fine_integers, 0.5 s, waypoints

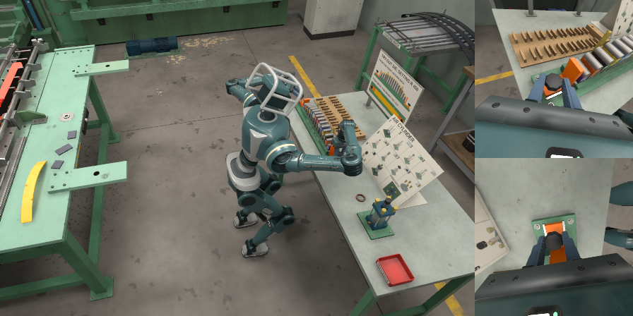R 417 -136 936, 1 -1 -100, -100 -3 -1, 32. L 415 429 939, 70 -51 -50, -59 -81 0, 32. Base. Camera -416 -1195 2229, 16 66 -73, 97 -24 -1
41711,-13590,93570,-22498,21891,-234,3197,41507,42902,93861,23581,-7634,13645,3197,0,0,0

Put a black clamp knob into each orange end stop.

41703,-12692,92008,-22461,21831,-185,39,42768,41963,92563,23633,-7801,13521,23,0,-20,1
